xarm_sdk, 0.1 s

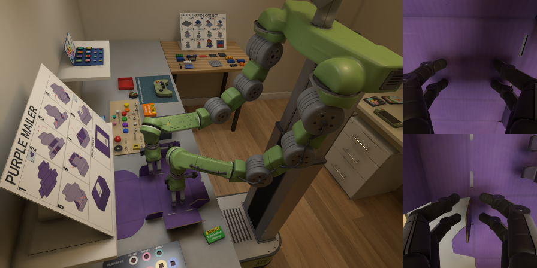R 545 -83 833, -1 -1 -100, -6 100 -1, 29, tips 19 -22 146, 18 23 147, -18 23 146, -18 -23 146. L 467 58 797, 2 -1 -100, -4 100 -1, 70, tips 19 43 145, 18 -43 146, -18 -44 146, -18 44 145. Base. Camera 607 677 1767, -25 -69 -68, -96 24 11
right.set_servo_cartesian([544.8, -83.1, 833.1, -179.7, -0.5, -176.8])
right.set_gripper_position(198)
right.move_thumb(18.8, -22.4, 146.5)
right.move_index(18.4, 23.0, 146.7)
right.move_middle(-18.4, 22.6, 146.3)
right.move_ring(-18.4, -22.8, 146.4)
left.set_servo_cartesian([467.0, 58.2, 796.5, -179.4, 1.0, -177.4])
left.set_gripper_position(473)
left.move_thumb(18.7, 42.7, 145.4)
left.move_index(18.4, -43.5, 145.7)
left.move_middle(-18.4, -44.4, 146.3)
left.move_ring(-18.4, 43.9, 145.3)
base.move(0.0, 0.0, 0.0)

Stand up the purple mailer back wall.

right.set_servo_cartesian([575.1, -80.8, 833.8, -179.7, -0.2, -176.7])
right.set_gripper_position(200)
right.move_thumb(18.9, -22.5, 146.6)
right.move_index(18.4, 23.2, 146.6)
right.move_middle(-18.4, 21.9, 145.8)
right.move_ring(-18.4, -22.0, 146.0)
left.set_servo_cartesian([463.1, 61.5, 778.6, -180.3, 0.2, -177.3])
left.set_gripper_position(492)
left.move_thumb(18.8, 43.1, 145.6)
left.move_index(18.4, -46.2, 147.5)
left.move_middle(-18.4, -46.4, 146.6)
left.move_ring(-18.4, 43.3, 146.8)
base.move(0.1, 0.0, 0.0)
